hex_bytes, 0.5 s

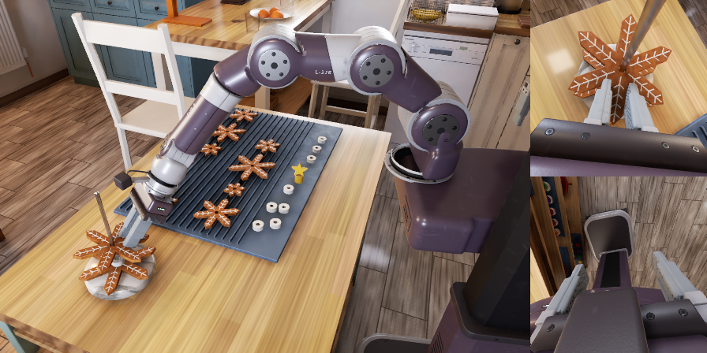R 631 419 795, 0 100 0, 99 0 -14, 94. L -286 602 604, -52 79 -32, -53 -1 85, 22. Base. Camera 693, 0 59 81, 100 -1 0

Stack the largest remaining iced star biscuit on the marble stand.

80080080080080080000074A7FD8E480380C7F9CCF800800800
